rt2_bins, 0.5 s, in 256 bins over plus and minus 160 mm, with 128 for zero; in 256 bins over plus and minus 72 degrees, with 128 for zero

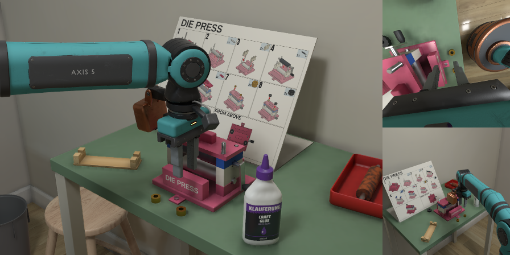R 498 -381 102, 0 0 -100, -97 26 0, 34. Camera -274 -767 578, 82 40 -41, 43 -90 -1

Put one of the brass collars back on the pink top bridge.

0 119 127 92 128 128 128 175
